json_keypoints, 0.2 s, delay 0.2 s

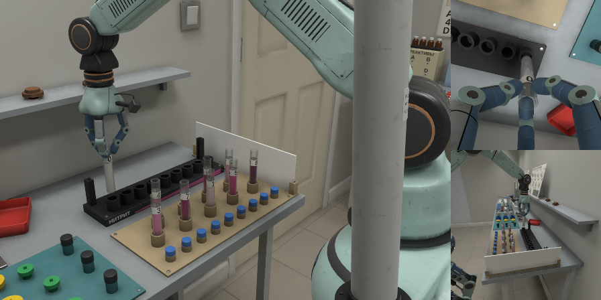R 553 164 171, 0 0 -100, 25 97 0, 13, tips 0 -12 146, 14 8 146, -13 8 146. Base. Camera -225 615 546, 62 -67 -40, -73 -68 1
{"arm": {"points": [552.9, 164.3, 290.8, 548.4, 148.4, 170.8, 556.7, 180.5, 170.8], "thumb": [0.0, -12.3, 146.0], "index": [13.7, 7.9, 145.7], "middle": [-13.4, 8.2, 146.0]}, "base": [0.0, 0.0, 0.000]}

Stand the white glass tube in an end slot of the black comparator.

{"arm": {"points": [550.1, 163.2, 271.5, 548.7, 154.0, 151.4, 553.8, 173.3, 151.5], "thumb": [0.0, 5.9, 135.4], "index": [-8.8, -4.7, 130.4], "middle": [9.0, -5.7, 130.4]}, "base": [-0.1, -0.2, 0.000]}
